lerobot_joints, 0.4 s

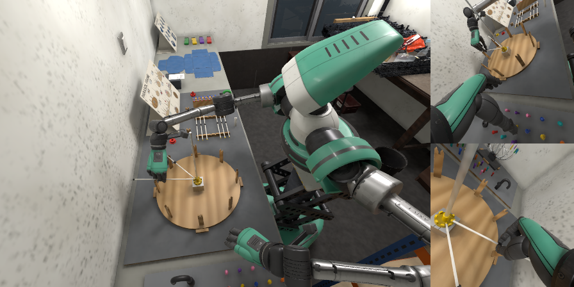R joints 88 11 -61 52 89 -73 -56, 653 18 119, 11 2 -99, 5 100 2, 0, tips 15 38 125, 16 56 126, 7 45 63, -10 42 56, -22 42 51. L joints 66 113 -52 124 130 -59 -49, 379 349 176, 0 1 -100, -57 82 1, 96, tips 15 12 123, 21 -106 124, 4 -106 125, -12 -107 122, -28 -104 102. Torso joints 172. Base. Camera 494 516 826, -8 -68 -73, -99 14 -2
{"right_j1.pos": 88.2, "right_j2.pos": 11.2, "right_j3.pos": -60.8, "right_j4.pos": 52.1, "right_j5.pos": 89.5, "right_j6.pos": -73.1, "right_j7.pos": -56.1, "right_grip.pos": 0, "right_thumb_x.pos": 15.1, "right_thumb_y.pos": 37.6, "right_thumb_z.pos": 124.9, "right_index_x.pos": 16.4, "right_index_y.pos": 55.6, "right_index_z.pos": 125.9, "right_middle_x.pos": 6.5, "right_middle_y.pos": 44.7, "right_middle_z.pos": 63.2, "right_ring_x.pos": -9.9, "right_ring_y.pos": 42.0, "right_ring_z.pos": 56.3, "right_little_x.pos": -21.6, "right_little_y.pos": 41.5, "right_little_z.pos": 51.1, "left_j1.pos": 66.0, "left_j2.pos": 113.2, "left_j3.pos": -52.2, "left_j4.pos": 124.0, "left_j5.pos": 130.1, "left_j6.pos": -58.6, "left_j7.pos": -49.1, "left_grip.pos": 100, "left_thumb_x.pos": 15.1, "left_thumb_y.pos": 12.0, "left_thumb_z.pos": 123.1, "left_index_x.pos": 21.1, "left_index_y.pos": -105.7, "left_index_z.pos": 124.2, "left_middle_x.pos": 4.0, "left_middle_y.pos": -106.2, "left_middle_z.pos": 125.3, "left_ring_x.pos": -12.5, "left_ring_y.pos": -106.9, "left_ring_z.pos": 121.6, "left_little_x.pos": -28.1, "left_little_y.pos": -104.4, "left_little_z.pos": 102.2, "t1.pos": 171.7, "forward.pos": 0.0, "left.pos": 0.0, "turn_left.pos": 0.0}

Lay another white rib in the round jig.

{"right_j1.pos": 86.4, "right_j2.pos": 12.0, "right_j3.pos": -60.7, "right_j4.pos": 53.5, "right_j5.pos": 89.1, "right_j6.pos": -71.8, "right_j7.pos": -56.3, "right_grip.pos": 0, "right_thumb_x.pos": 16.7, "right_thumb_y.pos": 46.8, "right_thumb_z.pos": 122.3, "right_index_x.pos": 17.7, "right_index_y.pos": 45.7, "right_index_z.pos": 123.0, "right_middle_x.pos": 6.5, "right_middle_y.pos": 44.7, "right_middle_z.pos": 63.0, "right_ring_x.pos": -10.0, "right_ring_y.pos": 41.9, "right_ring_z.pos": 56.4, "right_little_x.pos": -20.9, "right_little_y.pos": 40.7, "right_little_z.pos": 51.7, "left_j1.pos": 66.0, "left_j2.pos": 113.2, "left_j3.pos": -52.2, "left_j4.pos": 124.0, "left_j5.pos": 130.1, "left_j6.pos": -58.6, "left_j7.pos": -49.1, "left_grip.pos": 100, "left_thumb_x.pos": 15.1, "left_thumb_y.pos": 12.0, "left_thumb_z.pos": 123.1, "left_index_x.pos": 21.1, "left_index_y.pos": -105.7, "left_index_z.pos": 124.2, "left_middle_x.pos": 4.0, "left_middle_y.pos": -106.2, "left_middle_z.pos": 125.3, "left_ring_x.pos": -12.5, "left_ring_y.pos": -106.9, "left_ring_z.pos": 121.6, "left_little_x.pos": -28.1, "left_little_y.pos": -104.4, "left_little_z.pos": 102.2, "t1.pos": 171.7, "forward.pos": 0.0, "left.pos": 0.0, "turn_left.pos": 0.0}
